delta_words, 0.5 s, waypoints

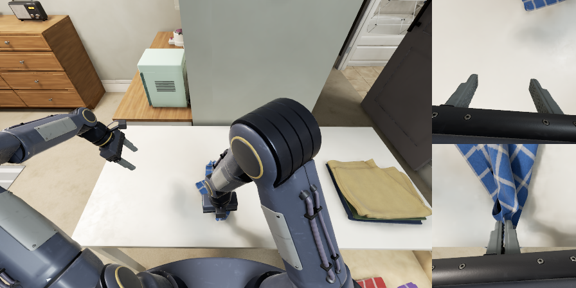R 13 704 281, 0 100 0, 100 0 8, 2. L -319 607 461, 41 91 7, 17 0 -99, 79. Base. Head 0 49. Camera 1577, 0 75 66, 100 0 0

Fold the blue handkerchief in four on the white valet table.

R right 1 down 2 near 5 tipaway 0 close 1 L right 0 B500500500
